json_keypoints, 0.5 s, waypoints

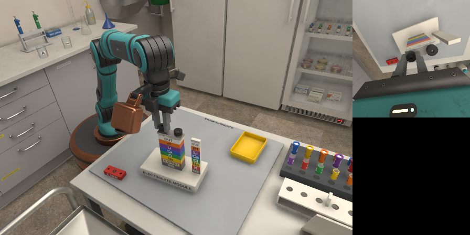R 928 -14 198, 0 0 -100, 89 46 0, 23. Camera 1478 -253 649, -72 38 -58, 50 86 -7
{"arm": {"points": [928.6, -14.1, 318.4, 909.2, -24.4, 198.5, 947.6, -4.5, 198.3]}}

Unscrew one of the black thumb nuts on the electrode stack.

{"arm": {"points": [928.8, -13.8, 319.1, 928.0, -23.6, 199.1, 927.7, -3.6, 199.2]}}
